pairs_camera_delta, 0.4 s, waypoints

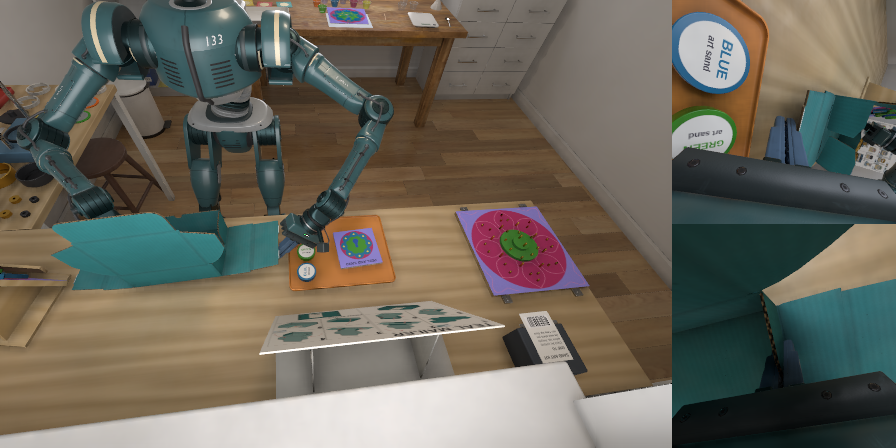R -539 113 817, 8 78 62, -99 12 -2, 2. L -159 79 847, -70 62 35, -66 -38 -64, 2. Base. Camera 774, 6 -59 -80

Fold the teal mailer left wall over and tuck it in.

R: position x=+0 y=+11 z=+17 rotation rx=+0.8 ry=-5.0 rz=+2.4 grip=-2 | L: position x=-46 y=-29 z=-47 rotation rx=+0.3 ry=+2.3 rz=-2.2 grip=+58 | base forward=+0 left=+0 turn_left=+0.0
